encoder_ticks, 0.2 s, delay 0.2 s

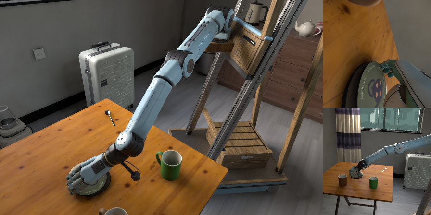R joints -51 100 7 23 106 -39 -131, 827 541 647, 39 -40 -83, 75 67 3, 96, tips 15 -24 116, 21 118 117, 4 115 120, -12 110 120, -28 108 100. Torso joints 648. Camera 649 1048 1338, -12 -81 -58, -99 11 6
1463,3184,2132,2313,3255,1603,557,96,15,-24,116,21,118,117,4,115,120,-12,110,120,-28,108,100,648

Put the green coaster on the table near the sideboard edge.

1464,3128,2117,2399,3237,1612,601,96,15,-23,116,21,112,120,4,115,120,-13,110,120,-28,108,100,648
